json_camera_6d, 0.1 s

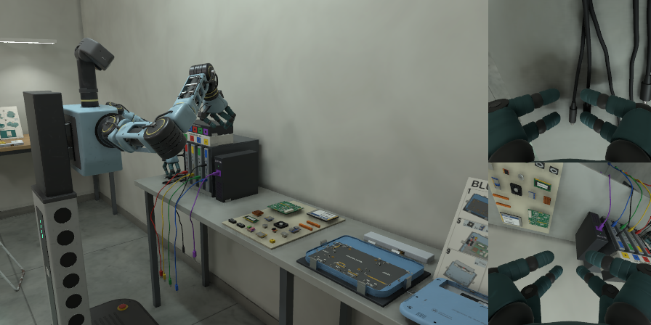R -75 -132 1390, 28 71 64, -85 -12 51, 36, tips 19 -26 111, 19 26 111, -19 18 131, -19 -19 131. L -388 76 2047, 1 97 23, 52 19 -83, 23, tips 19 20 109, 19 -19 109, -19 -20 110, -19 22 112. Base. Camera 1324, -1 -97 -24
{"right": {"position": [-0.075, -0.132, 1.390], "rotation": [-0.447, 0.689, -0.571, -0.849, -0.124, 0.514], "gripper": 0.036, "thumb": [0.019, -0.026, 0.111], "index": [0.019, 0.026, 0.111], "middle": [-0.019, 0.018, 0.131], "ring": [-0.019, -0.019, 0.131]}, "left": {"position": [-0.388, 0.076, 2.047], "rotation": [0.857, -0.124, 0.500, 0.515, 0.193, -0.835], "gripper": 0.023, "thumb": [0.019, 0.020, 0.109], "index": [0.019, -0.019, 0.109], "middle": [-0.019, -0.020, 0.110], "ring": [-0.019, 0.022, 0.112]}, "base": [0.000, 0.000, 0.000]}

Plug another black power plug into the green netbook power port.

{"right": {"position": [-0.075, -0.133, 1.390], "rotation": [-0.447, 0.689, -0.571, -0.849, -0.124, 0.514], "gripper": 0.036, "thumb": [0.019, -0.026, 0.111], "index": [0.019, 0.027, 0.111], "middle": [-0.019, 0.018, 0.131], "ring": [-0.019, -0.019, 0.131]}, "left": {"position": [-0.388, 0.061, 2.043], "rotation": [0.856, -0.128, 0.500, 0.517, 0.202, -0.832], "gripper": 0.023, "thumb": [0.019, 0.020, 0.109], "index": [0.019, -0.020, 0.109], "middle": [-0.019, -0.020, 0.110], "ring": [-0.019, 0.030, 0.117]}, "base": [0.000, 0.000, 0.000]}
